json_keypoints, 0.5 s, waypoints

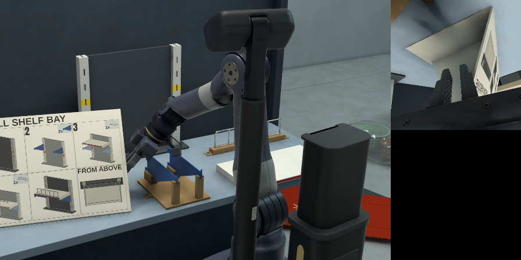R 488 149 105, 32 54 -78, -87 50 -1, 15. Camera -985 972 923, 75 -54 -38, -58 -81 2
{"arm": {"points": [449.7, 84.2, 198.2, 503.0, 140.4, 104.9, 472.2, 158.0, 104.6]}}

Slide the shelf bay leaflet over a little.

{"arm": {"points": [430.4, 92.3, 197.8, 483.6, 148.5, 104.4, 452.7, 166.1, 104.2]}}
